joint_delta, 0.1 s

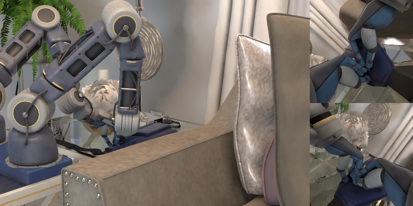R joints 52 40 24 143 105 48 -151, 556 -132 35, 10 57 -81, 91 28 30, 0, tips 12 31 105, 14 47 106, 5 37 62, -8 34 55. L joints 12 50 56 143 -145 61 143, 558 -106 14, 15 -17 -97, -95 26 -19, 11, tips 13 -28 104, 18 -52 106, 4 -52 105, -11 -52 102. Torso joints 243. Camera -663 -1345 554, 74 64 -22, 65 -76 1

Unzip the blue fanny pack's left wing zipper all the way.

R496515495491502500491501t500500499i500500500m500500500r500500500 L495516488500488510502519t494519502m500499500r500499499 T499
